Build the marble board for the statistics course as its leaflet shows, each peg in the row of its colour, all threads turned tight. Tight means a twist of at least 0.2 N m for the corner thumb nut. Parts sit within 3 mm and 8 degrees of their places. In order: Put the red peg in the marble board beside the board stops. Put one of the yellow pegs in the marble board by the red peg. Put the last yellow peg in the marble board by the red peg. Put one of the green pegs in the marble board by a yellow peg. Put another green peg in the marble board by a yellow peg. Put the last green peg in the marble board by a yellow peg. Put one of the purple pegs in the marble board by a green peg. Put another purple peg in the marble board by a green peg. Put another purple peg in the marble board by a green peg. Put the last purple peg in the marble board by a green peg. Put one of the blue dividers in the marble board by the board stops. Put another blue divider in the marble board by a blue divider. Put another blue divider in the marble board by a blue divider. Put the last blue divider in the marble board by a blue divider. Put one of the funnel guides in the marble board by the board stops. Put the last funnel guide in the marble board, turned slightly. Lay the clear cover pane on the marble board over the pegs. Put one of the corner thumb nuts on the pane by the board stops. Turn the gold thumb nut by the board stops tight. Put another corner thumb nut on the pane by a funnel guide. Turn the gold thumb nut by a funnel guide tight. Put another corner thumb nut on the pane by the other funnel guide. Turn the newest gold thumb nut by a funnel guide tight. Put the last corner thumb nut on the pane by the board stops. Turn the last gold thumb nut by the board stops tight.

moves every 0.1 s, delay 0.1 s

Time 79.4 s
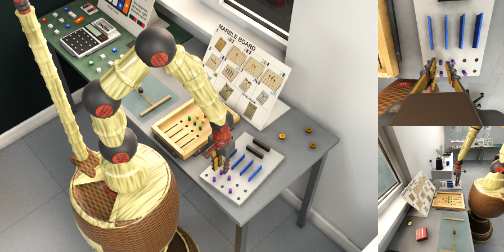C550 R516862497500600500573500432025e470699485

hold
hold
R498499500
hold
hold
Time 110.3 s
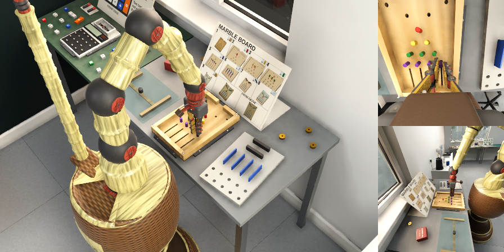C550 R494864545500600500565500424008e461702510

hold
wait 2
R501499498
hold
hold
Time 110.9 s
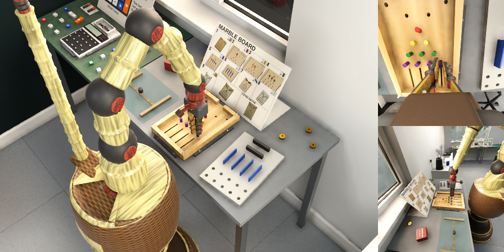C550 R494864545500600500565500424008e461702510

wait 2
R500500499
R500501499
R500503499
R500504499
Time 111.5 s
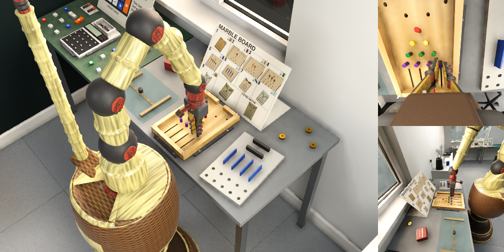C550 R494864545500600500565500424008e461702510

R500504499
R500504499
R500504499
R500502499
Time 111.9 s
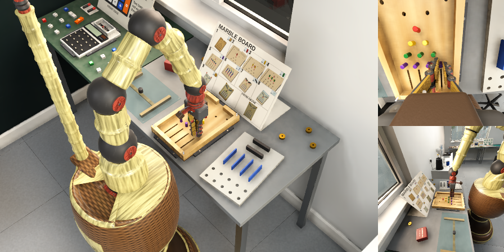C550 R494867545500600500565500424008e463703512

hold
hold
R500502499500500500511
R500501499
hold
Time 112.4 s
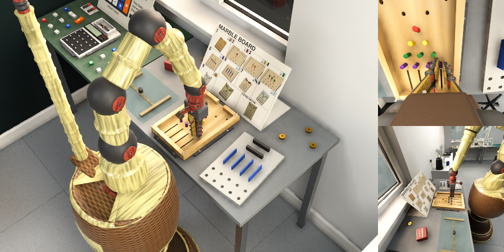C550 R494867545500600500565500424008e463704512

hold
hold
hold
R500497498
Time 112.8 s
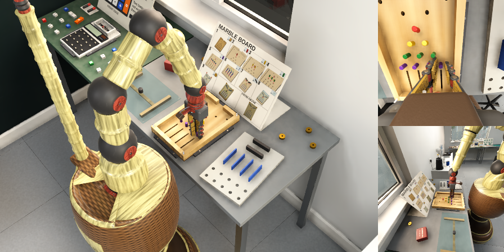C550 R494868545500600500565500424020e463704512

R500496498
R500493499
R500489499
R501482498
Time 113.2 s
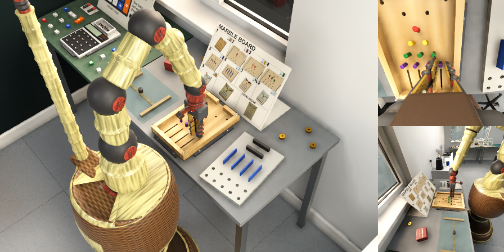C550 R494866545500600500565500424020e462703511

R504477494
R513479486500499500500
R524485478500497500500
R533492469500496500500
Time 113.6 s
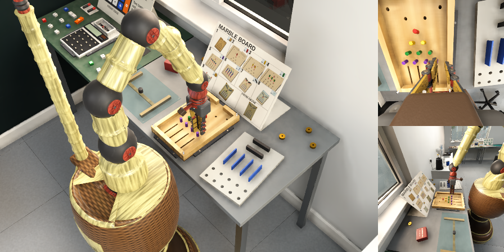C550 R498857541500600500566500424020e459699505

R539497462500496500500
R542499459499496499500
R541499460499495499500
R535500466499496499500
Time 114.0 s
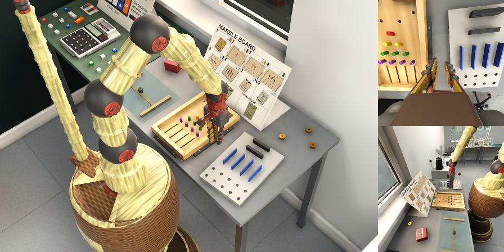C550 R515856526499600501570501429020e466699498

R527502473499497499500
R516507484
R507511493
R501510497
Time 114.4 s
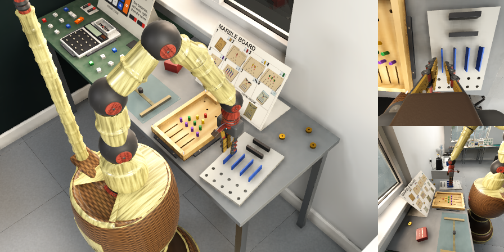C550 R525859516499600501573501432020e473701494

R500507499
hold
hold
hold
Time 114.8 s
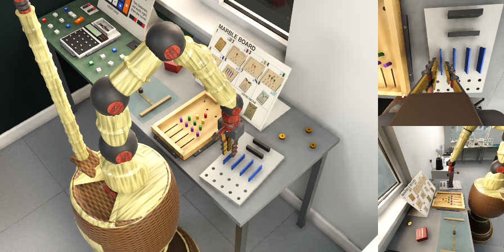C550 R526862516500600500573500432020e476703495

hold
hold
hold
R498499500
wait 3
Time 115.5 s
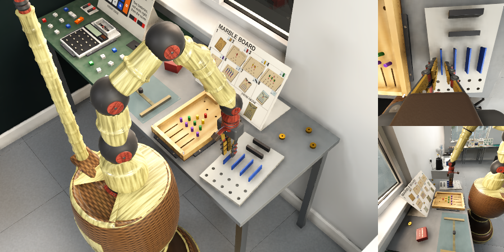C550 R525862516500600500573500432020e476703495

R500507499500500500480
R500515499
R500512499
R499504500
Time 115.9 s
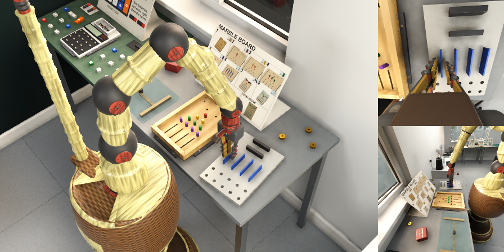C550 R525866516500600500573500432020e478705496

hold
hold
hold
hold
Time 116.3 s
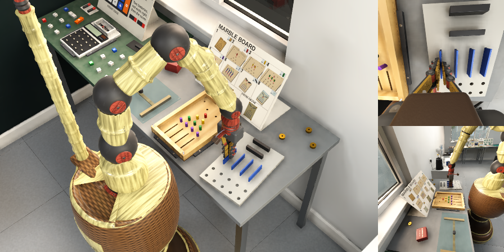C550 R525867516500600500573500432004e479706496

hold
R499498499
R499494499
R499489500
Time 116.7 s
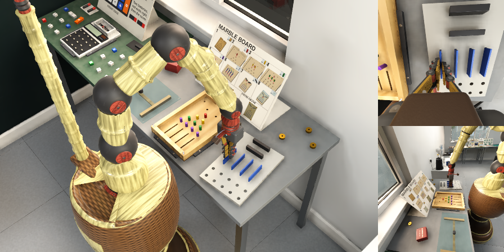C550 R525867516500600500573500432004e479706496

R497481502
R492476505
R480478513500501500500
R467484521
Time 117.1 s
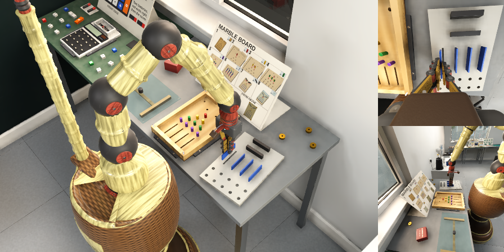C550 R521858518500600500572500431003e470700495

R456491530500502500500
R448497535500503501500
R445500537501503501500
R445499536502503501500
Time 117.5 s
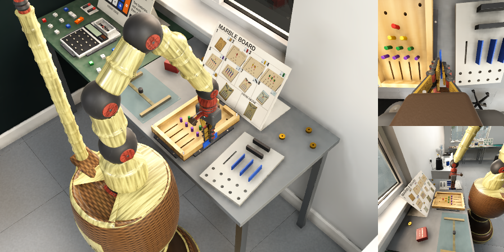C550 R503856531501600498570498429003e461697498

R445499536502503502500
R445499536501503502500
R447499535501503502500
R451500532502503502500
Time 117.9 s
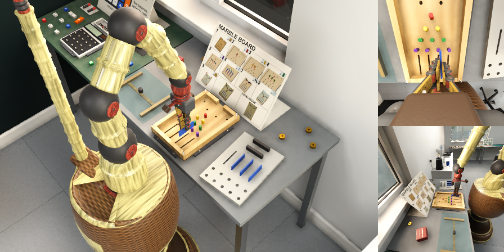C550 R480856547502600498567498426003e450696504

R462502523
R475506515501502502500
R488511507
R497515502
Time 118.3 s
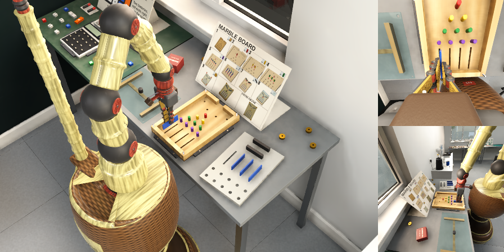C550 R465859556501600499564499423003e445698511

R500513500
R500508499
R499503498
R500501499
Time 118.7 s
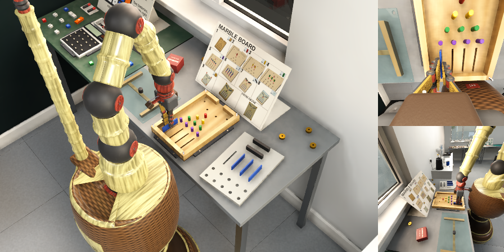C550 R465863557500600499564500423003e446700514

hold
hold
R500498499
hold
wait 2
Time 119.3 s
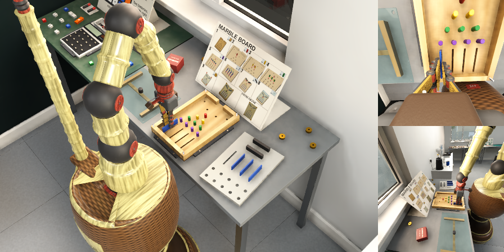C550 R465864557500600500564500423003e446700515

hold
R501498498
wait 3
R499499498
R498500497
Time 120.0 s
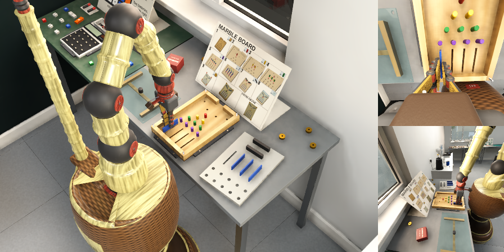C550 R465864556500600500564500423003e446700515

R498501496
R499503497
R500504499
R501505499
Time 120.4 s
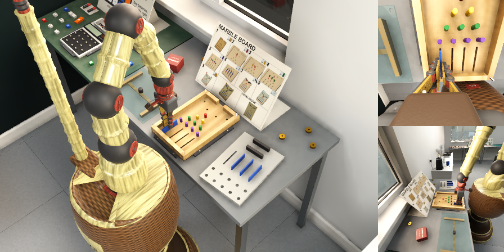C550 R464865556500600500564500423003e447701515

R500506499
R500508499
R500509498
hold
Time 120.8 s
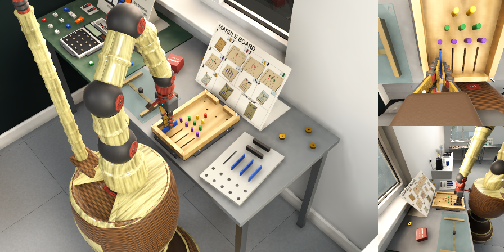C550 R465866556499600498565500424004e448702517

hold
hold
R499503497
R499501497
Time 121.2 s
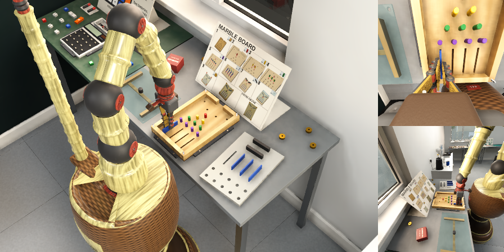C550 R465866556499600499564500423003e448702517

R499499498
R500498498
R501498499
R501499499502500498500
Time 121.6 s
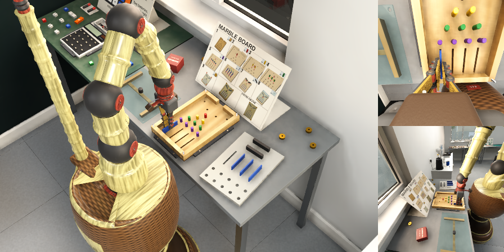C550 R465866556500600500564500423003e447702516

R500501498505500495500
R498502497505499494500
R498501497503500496500
R500501498
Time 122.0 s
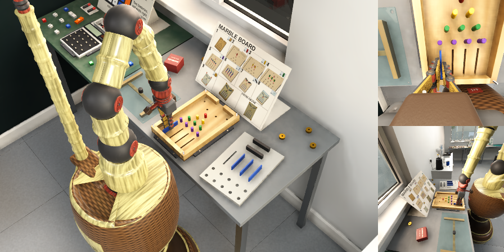C550 R465867556506600505565500424003e445701514

R500501499
hold
hold
R500500498500500500514
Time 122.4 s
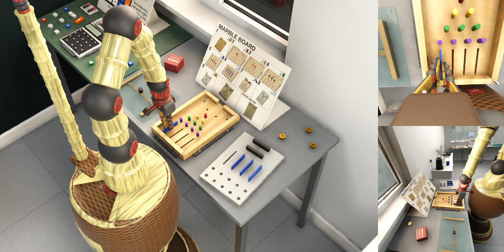C550 R465867556507600505564500423003e445702514

R500499498
hold
hold
hold
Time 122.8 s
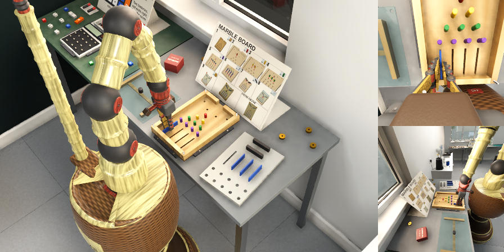C550 R464867555507600505564500423010e445702514

hold
R500497500
hold
R500494499
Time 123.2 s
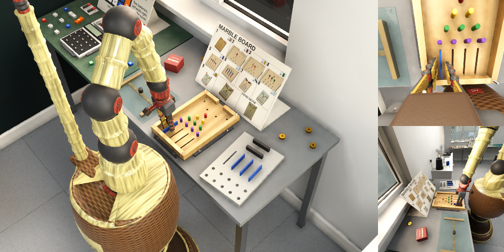C550 R465867556507600505564500423020e445702514

R500489498
R502481497
R505477495
R515479489500499500500
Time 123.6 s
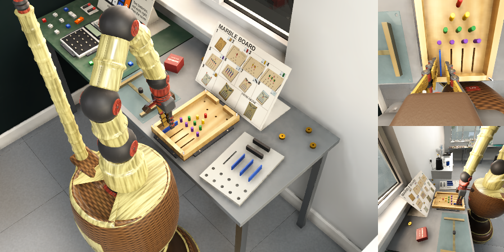C550 R465861555507600505564500423020e443699510

R526485481499498501500
R538492473499498501500
R546498468498498501500
R549499465498498501500
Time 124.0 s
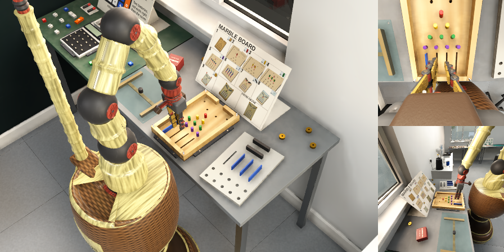C550 R481856545504600505567501426020e449695501

R549499464498498500500
R549499464498497500500
R549499464498497500500
R550499464497498500500
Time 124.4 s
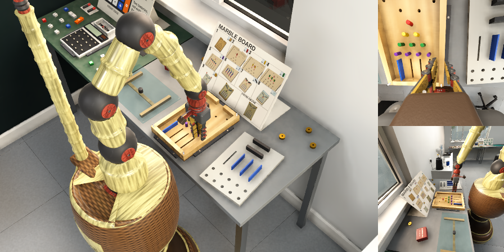C550 R502856530502600504570502428020e459696497

R550499464497498499500
R550499465497497499500
R547500466497497500500
R541501470
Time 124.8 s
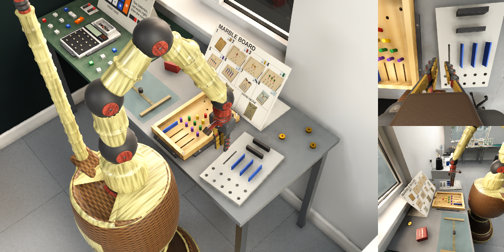C550 R521856517500600502572501431020e468698494

R532503476498499500500
R519507486
R509511494
R502510498
